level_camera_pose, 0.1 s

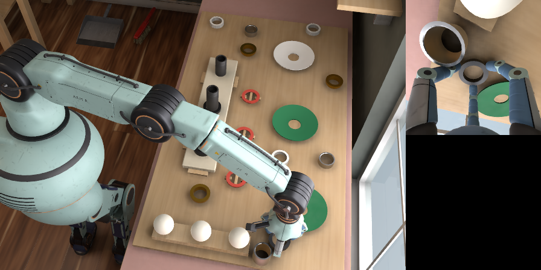R 196 1160 495, 0 100 0, 29 0 96, 54, tips 0 -35 147, 31 17 146, -31 17 147. Base. Camera 1187, -1 81 59, 100 1 0
R549790374500600500529500596054t500500500i500500500m500500500 B500500500

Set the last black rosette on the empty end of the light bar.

R549790374500600500529500596036t500519493i477487490m523487490
